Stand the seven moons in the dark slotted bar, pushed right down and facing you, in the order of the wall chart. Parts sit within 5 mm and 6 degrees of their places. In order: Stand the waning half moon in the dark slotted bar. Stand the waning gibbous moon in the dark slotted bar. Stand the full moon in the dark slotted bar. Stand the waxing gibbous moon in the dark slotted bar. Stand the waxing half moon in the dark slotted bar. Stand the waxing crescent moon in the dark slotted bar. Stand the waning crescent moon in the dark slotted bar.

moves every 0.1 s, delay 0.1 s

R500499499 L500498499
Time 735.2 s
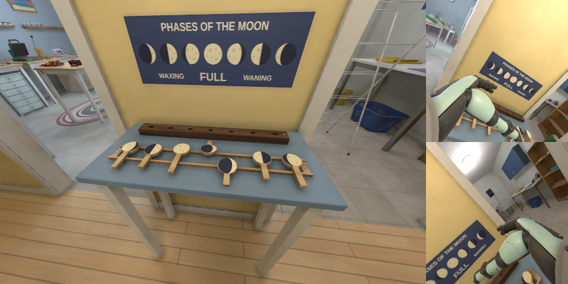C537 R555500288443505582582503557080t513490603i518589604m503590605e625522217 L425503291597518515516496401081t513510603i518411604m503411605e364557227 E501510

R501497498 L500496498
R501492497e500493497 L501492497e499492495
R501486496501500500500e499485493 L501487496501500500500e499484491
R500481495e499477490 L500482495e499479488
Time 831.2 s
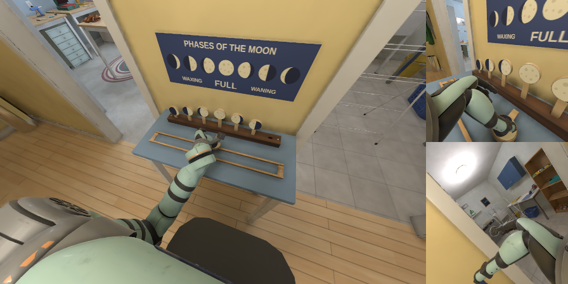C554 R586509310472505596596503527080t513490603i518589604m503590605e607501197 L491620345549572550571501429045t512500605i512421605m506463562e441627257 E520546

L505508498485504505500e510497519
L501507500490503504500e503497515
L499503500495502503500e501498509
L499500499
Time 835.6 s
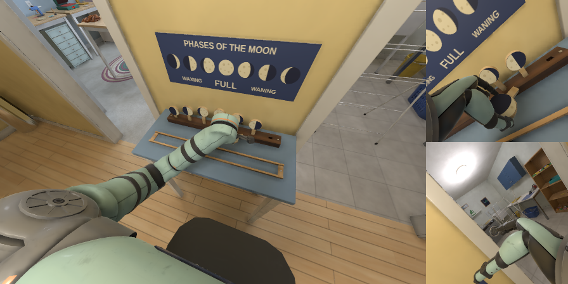C554 R586509310472505596596503527080t513490603i518589604m503590605e607501197 L515617342509599507480509403034t512493604i512431605m506462553e442612297 E520546

L522493497505526514500
L522493497505526514500
L523493496505526514500
L522493495506525513500
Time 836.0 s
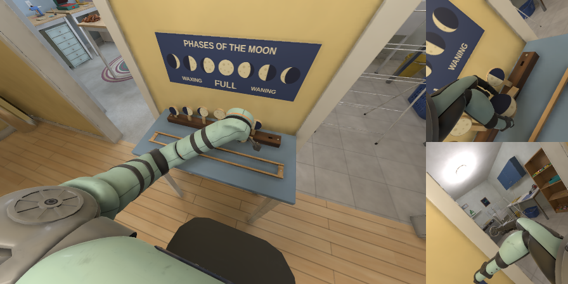C554 R586509310472505596596503527080t513490603i518589604m503590605e607501197 L525615341490598515441507419034t512493604i512431605m506462553e447604306 E520546

L522494494506525513500
L521494494507525514500
L521494494508525514500
L521494495508525514500
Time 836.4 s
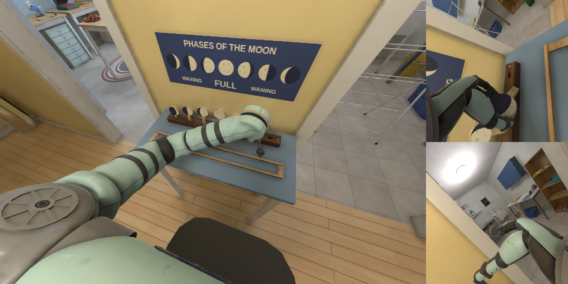C554 R586509310472505596596503527080t513490603i518589604m503590605e607501197 L534612339478592532415498448034t512493604i512431605m506462553e453595312 E520546

L520495496508525514500
L520495498508525514500
L520496499509525514500
L519496500510524513500
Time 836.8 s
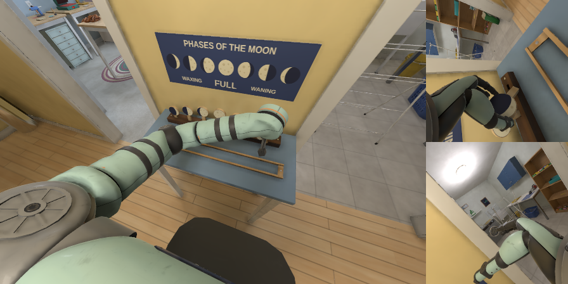C554 R586509310472505596596503527080t513490603i518589604m503590605e607501197 L544611339475581553403481482034t512493604i512431605m506462553e461587316 E520546

L519496501510524513500
L518497504510524514500
L516499506510524514500
L512502507509521511500
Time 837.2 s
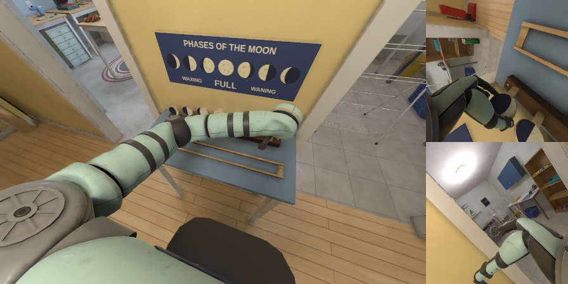C554 R586509310472505596596503527080t513490603i518589604m503590605e607501197 L553610341482566573409461513034t512493604i512431605m506462553e468579318 E520546

L508504509507517509500
L505506510505511506500
L503507509503507503500
L500505505502503502500
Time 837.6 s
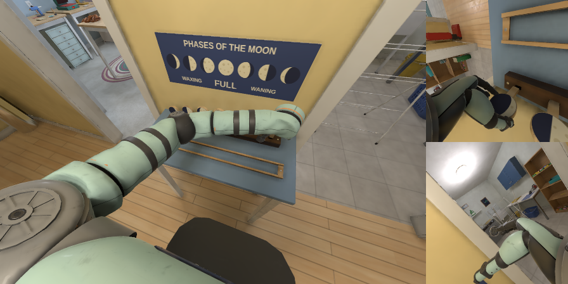C554 R586509310472505596596503527080t513490603i518589604m503590605e607501197 L557612346492556582419448528034t512493604i512431605m506462553e471576318 E520546

hold
hold
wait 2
L499499499
L500500499499500499500
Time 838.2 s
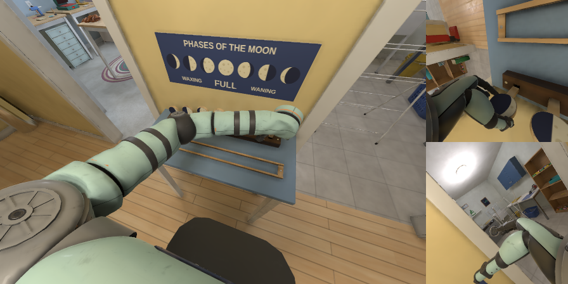C554 R586509310472505596596503528080t513490603i518589604m503590605e607501197 L558613346492555583420447528034t512493604i512431605m506462553e471576318 E520546

L501501500498500498500
L500503500
L499504499
L499503499
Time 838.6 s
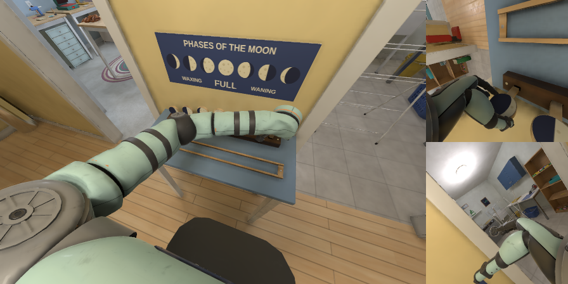C554 R586509310472505596596503527080t513490603i518589604m503590605e607501197 L558615346493557582420448529034t512493604i512431605m506462553e471577318 E520546

L499503499
L499504499
L499504500
L499504500
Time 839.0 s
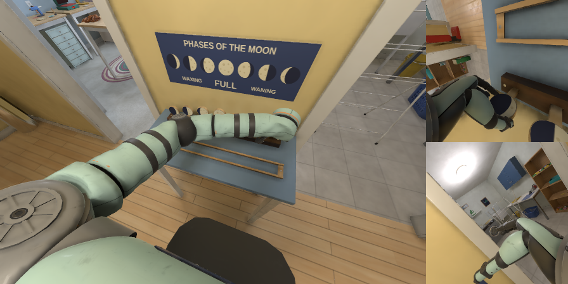C554 R586509310472505596596503528080t513490603i518589604m503590605e607501197 L558617346493557582420448529034t512494604i512431605m506462553e471578317 E520546

L499504499
L498504499
L498504499
hold
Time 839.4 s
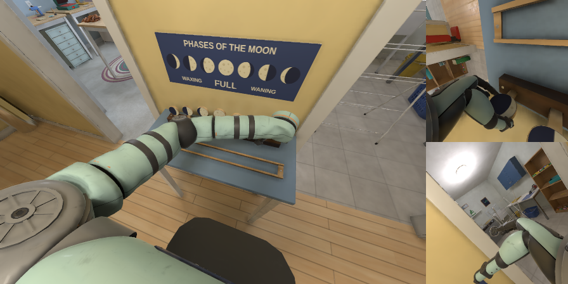C554 R586509310472505596596503527080t513490603i518589604m503590605e607501197 L558620346493557582420448529034t512494604i512431605m506462553e471579317 E520546

hold
hold
Lt501491500i501508499
L499498499t501496500i501503500
Lt500501500i500499500
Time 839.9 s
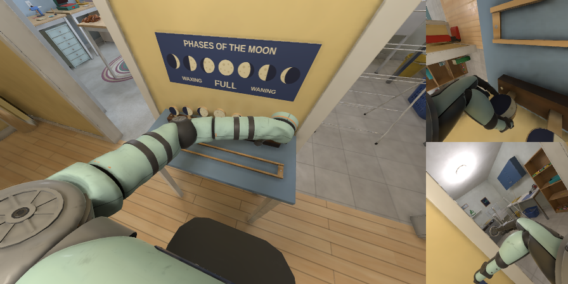C554 R586509310472505596596503527080t513490603i518589604m503590605e607501197 L558620346493557582420448529035t511495604i512432605m506462553e471579317 E520546

Lt500501500i500498500
Lt500502500i500498500
Lt500502500i500497500
Lt501505500i500494500m500500501
Lt501505500i500492500m500501504
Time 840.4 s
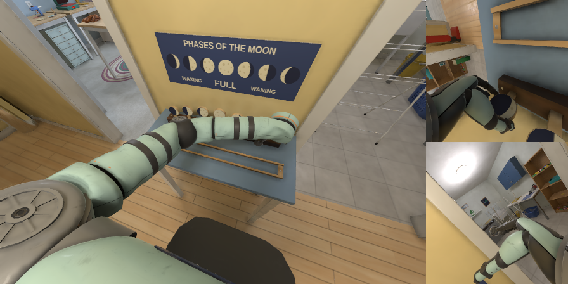C554 R586509310472505596596503527080t513490603i518589604m503590605e607501197 L558620346493557582420448529039t511497604i513429605m506462553e471579316 E520546

Lt501502500m500502506
L496498492t501500500m500502506
L492497482m500500506
L488494469501501499500
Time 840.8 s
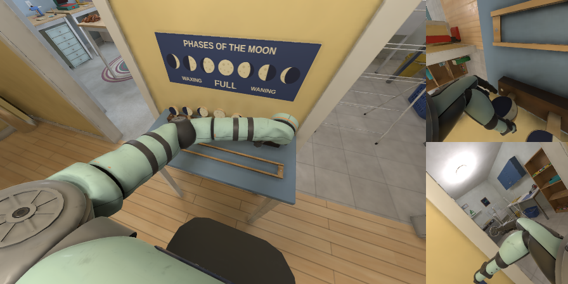C554 R586509310472505596596503528080t513490603i518589604m503590605e607501197 L557620344493557582420448529045t512500604i512422605m506464559e470580316 E520546

L484491457502502499500e488507501
L481486451506504498500
L481480450510507497500
L484478458512508496500m500500501
